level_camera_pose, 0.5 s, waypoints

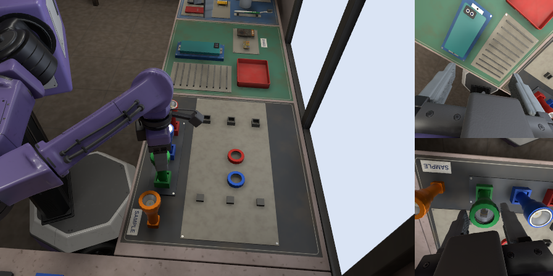R -89 601 462, 0 100 0, -20 0 98, 56. L 5 491 1020, 0 100 0, 35 0 -94, 94. Base. Camera 722, 3 75 66, 100 -4 0
R478650366500600500480500598056 L501623505500600500535500406094 B500500500

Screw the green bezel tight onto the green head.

R478650366500600500401500516056 L502623505500600500535500406094
